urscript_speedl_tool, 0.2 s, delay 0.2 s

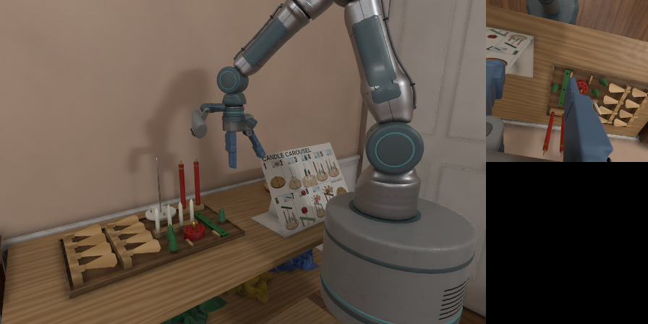R -28 229 861, 0 100 0, -86 0 -51, 90. Base. Camera 507, 0 25 97, 100 0 0

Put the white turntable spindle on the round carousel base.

speedl(in_tool([0.001, 0.000, 0.090, 0.00, 0.00, 0.00]), a=5)
rq_move(0)
set_base([0.000, 0.000, 0.00])
